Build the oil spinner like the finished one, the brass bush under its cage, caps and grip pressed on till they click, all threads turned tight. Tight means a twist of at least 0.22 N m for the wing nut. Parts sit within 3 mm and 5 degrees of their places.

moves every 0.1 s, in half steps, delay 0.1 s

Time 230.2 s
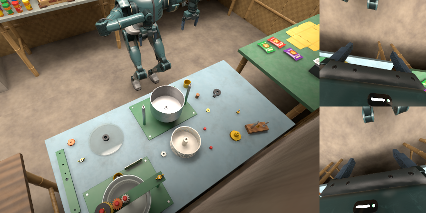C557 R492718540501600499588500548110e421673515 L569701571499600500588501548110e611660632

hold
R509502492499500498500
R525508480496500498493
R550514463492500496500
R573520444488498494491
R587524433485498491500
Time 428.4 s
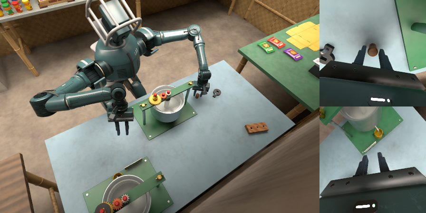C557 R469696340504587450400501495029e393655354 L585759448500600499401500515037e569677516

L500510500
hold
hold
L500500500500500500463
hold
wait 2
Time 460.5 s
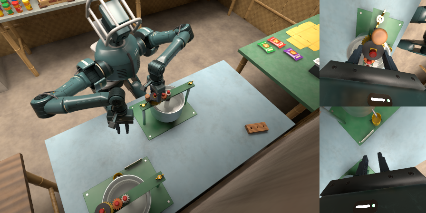C557 R469697343502596474400501495029e393656353 L505698399499600499447500585057e543644465

L500500500493500508500
hold
L499500498497500503500
L497502500
hold
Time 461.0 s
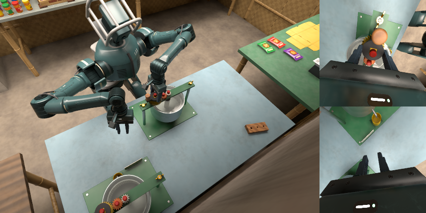C557 R469697343503596474400501495029e393656353 L505698399494600495447501585057e546645467

L500502500
hold
hold
hold
L499502498500500500512
hold
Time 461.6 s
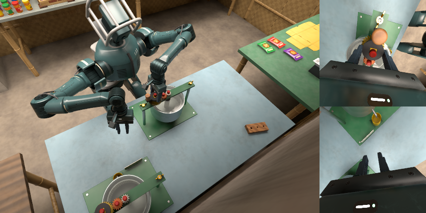C557 R469697343502596473400501495029e393656353 L505698399494600495447501585057e546645467

hold
hold
hold
hold
L501490502503502500500
L501482502504502502500
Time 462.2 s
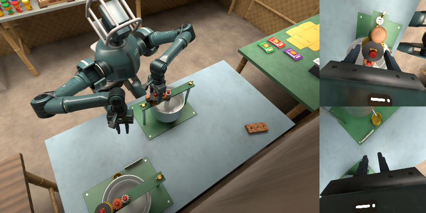C557 R469697343502596474400501495029e393656353 L505698398494600495447501585069e546645467

L500478500
L501478502500500500496
L501484502500500500500
L503490500500500500483
L504496502
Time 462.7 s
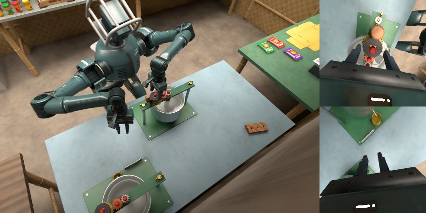C557 R469696343503596473400501495029e393656353 L505693399493600497448499585065e545644467

L504500502500500500476
hold
L500504500500500500491
L500506500
L500508500
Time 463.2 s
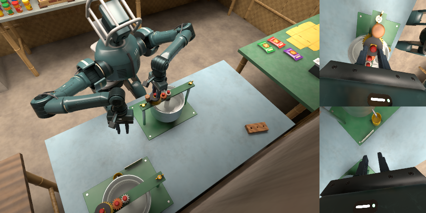C557 R469697343502596473400501495029e393656353 L506693399493600497448499586030e546644467

L500506500
L500506500
L500506500
L500506500
L498504501
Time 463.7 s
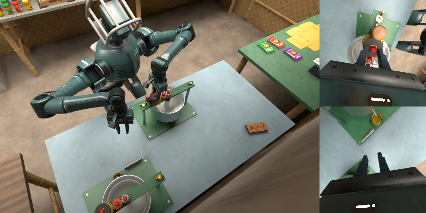C557 R469697343502596473400501495029e393656353 L506695399494600497448499586030e546644467

L498504501
L498506501
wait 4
L499508498
hold
hold
hold
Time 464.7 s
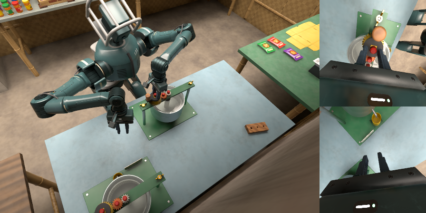C557 R469696343503596473400501495029e393656353 L506695399494600497448500585030e546645467

hold
L497508500
hold
L496508498
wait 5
L497506500
hold
hold
L497504500
hold
hold
hold
